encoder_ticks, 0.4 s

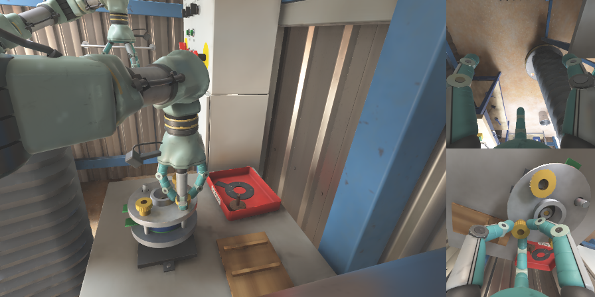R joints 95 76 -98 116 -123 104 122, 393 -413 155, 0 0 -100, 43 90 0, 25, tips 0 -21 146, 19 8 146, -16 13 146. L joints 117 46 -97 110 -108 117 -53, 439 220 329, 0 0 -100, 21 -98 0, 142, tips 0 82 147, 71 -41 147, -71 -41 147. Torso joints 382. Base. Camera 235 -782 462, 51 74 -43, 84 -54 5
3128,2916,929,3364,645,3233,3440,25,0,-21,146,19,8,146,-16,13,146,3379,2568,947,3297,823,3384,1441,142,0,82,147,71,-41,147,-71,-41,147,382,0,0,2048

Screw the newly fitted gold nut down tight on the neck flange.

3098,2916,963,3362,637,3243,3894,11,0,-9,140,-2,5,135,-3,-3,136,3377,2568,947,3298,822,3383,1443,142,0,82,147,71,-41,147,-71,-41,147,384,0,0,2048
